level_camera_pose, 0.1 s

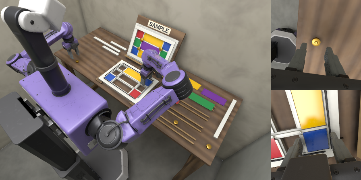R 75 780 698, -4 99 10, 63 -6 77, 65. L -434 754 910, 0 100 0, 63 0 77, 41. Base. Camera 819, 0 79 62, 100 0 0
R519695425496599510563494577065 L391689477500600500563500577041 B500500500

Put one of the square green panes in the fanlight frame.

R523688421497600508564496577068
